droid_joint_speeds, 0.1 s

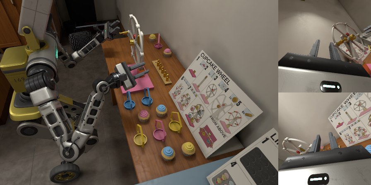R joints 15 45 5 136 31 -48 61, 490 -257 264, 97 25 6, 24 -79 -57, 28. L joints 10 22 9 112 -43 41 -130, 470 218 258, 49 -60 64, -22 -79 -58, 32. Torso joints 235. Base. Camera 274 -897 768, 21 69 -70, 96 -29 0

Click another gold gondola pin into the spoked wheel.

[-0.11, 0.06, -0.12, -0.22, -0.21, 0.76, -0.49, 0.75, 0.00, 0.00, 0.00, -0.01, 0.00, 0.00, 0.00, 0.71, 0.000, 0.000, 0.000, 0.00]
